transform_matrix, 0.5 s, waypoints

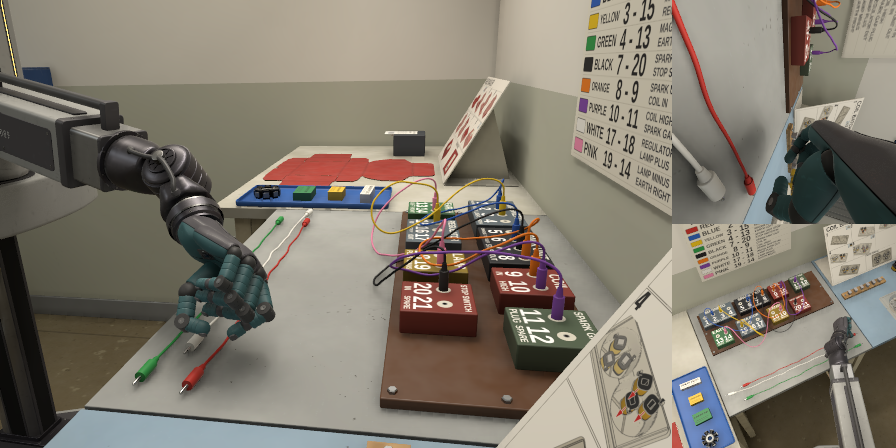R 641 -333 45, -3 -78 -62, 100 -5 2, 6, tips 17 30 104, 18 66 105, 6 36 87, -8 31 78, -18 33 70. Base. Camera 861 -760 314, -19 93 -30, 98 20 -2
matrix: 0.048 0.998 -0.030 0.641 0.618 -0.053 -0.785 -0.333 -0.785 0.019 -0.619 0.045; gripper: 0.006; thumb: 0.017 0.030 0.104; index: 0.018 0.066 0.105; middle: 0.006 0.036 0.087; ring: -0.008 0.031 0.078; little: -0.018 0.033 0.070
base: 0.000 0.000 0.000

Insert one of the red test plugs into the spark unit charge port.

matrix: -0.001 1.000 -0.017 0.621 0.548 -0.013 -0.836 -0.348 -0.836 -0.010 -0.548 0.037; gripper: 0.005; index: 0.017 0.066 0.105; ring: -0.009 0.031 0.077
